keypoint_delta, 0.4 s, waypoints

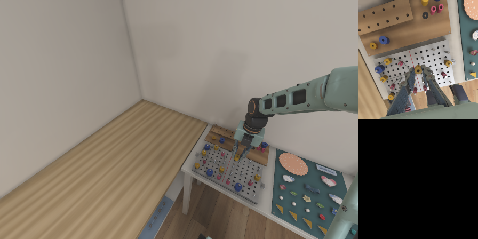R 275 558 377, 0 100 1, 86 1 -50, 22. Base. Camera 647, 0 66 75, 100 0 0

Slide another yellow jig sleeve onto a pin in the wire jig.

R471504448503501494493500500 B500500500
